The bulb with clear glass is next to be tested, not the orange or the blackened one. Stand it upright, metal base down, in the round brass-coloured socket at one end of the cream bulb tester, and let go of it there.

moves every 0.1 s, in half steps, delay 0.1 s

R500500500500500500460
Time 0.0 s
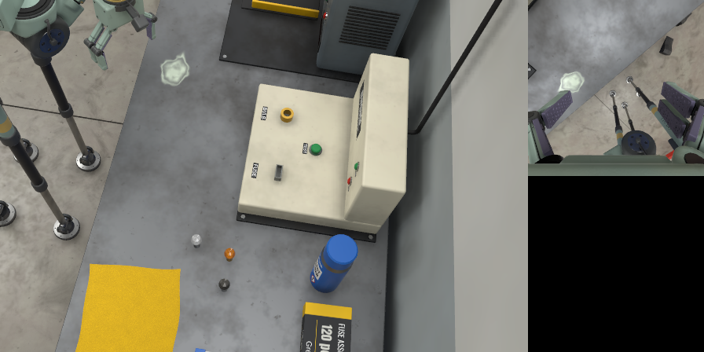C563 R447748446499599489426492434120e446729533

R503502494499508498460
R509506484498522497460
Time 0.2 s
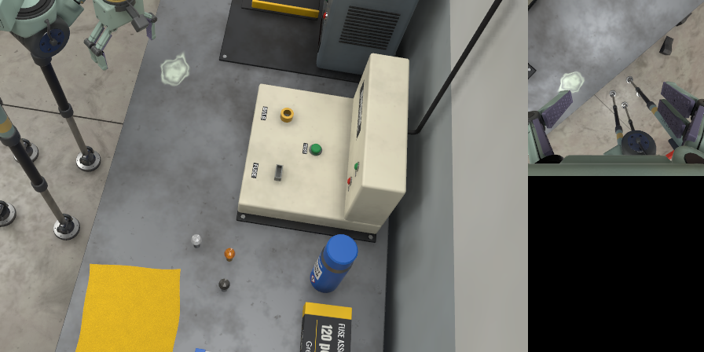C563 R447748446499599488425492434118e446729533

R515514469498542492460
R523520455497562486460
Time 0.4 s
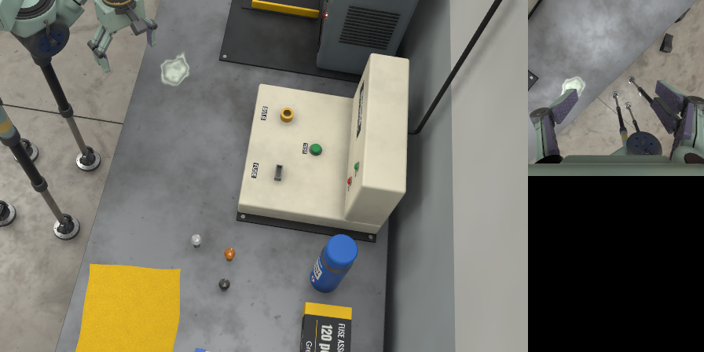C563 R448749444500599488419493442104e448730532

R527522446495574482460
R527522446497576481460
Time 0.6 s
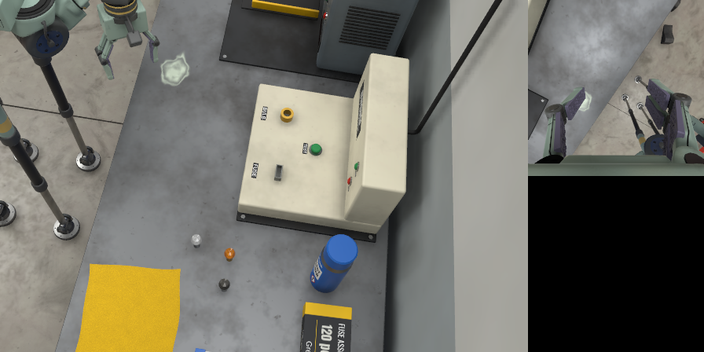C563 R451751438502599486407497464085e453733527

R527522446498576480467e534518458
R526522444498576480500e525512463
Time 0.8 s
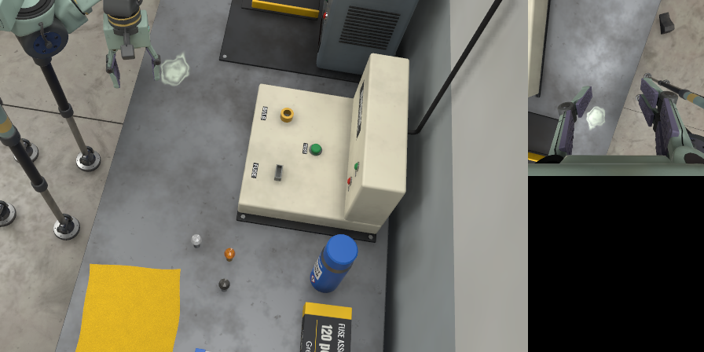C563 R454753433504599484400503491067e460738521

R526522444498578480500e519506469
R527522446500576479500e521510468
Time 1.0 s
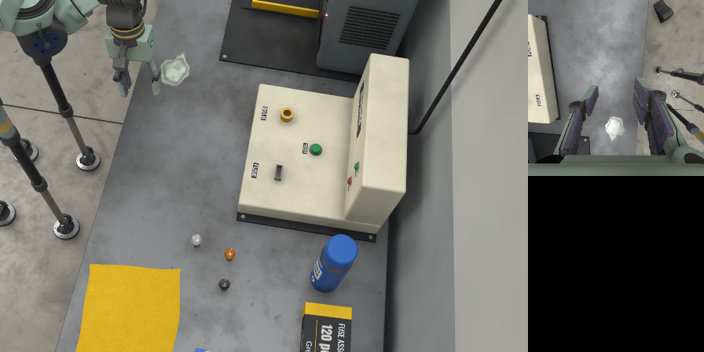C563 R456756426506598482402510520049e462738517

R528520448501574477500e526518460
R527522446501574477500e527524458
